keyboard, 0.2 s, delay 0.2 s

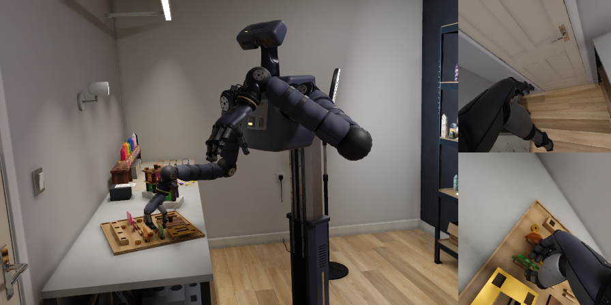R -325 566 1712, 17 98 12, -88 21 -42, 20, tips 15 27 124, 21 62 126, 4 62 126, -13 68 122, -28 70 109. L -13 189 1163, 0 100 0, 84 0 54, 96, tips 15 12 123, 21 -106 124, 4 -106 125, -13 -107 122, -28 -104 102. Base. Camera 625, -1 16 99, 100 6 0

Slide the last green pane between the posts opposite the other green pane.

R> x9 thumb 0 0 1 index 0 -3 -1 middle 0 -2 -2
